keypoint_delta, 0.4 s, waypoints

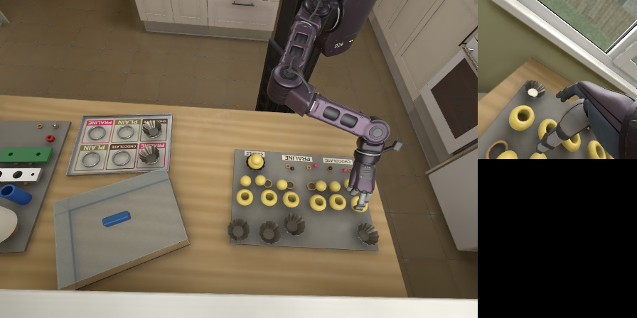R 406 652 258, 13 99 -7, -19 -5 -98, 80, tips 12 -7 104, 20 86 105, 5 86 105, -8 34 55, -18 33 50. Base. Camera 770, 6 87 48, 100 -7 0

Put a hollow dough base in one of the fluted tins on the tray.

R545534488495500509506500498t500500500i500501499m500500500r500500500l500500500 B500500500
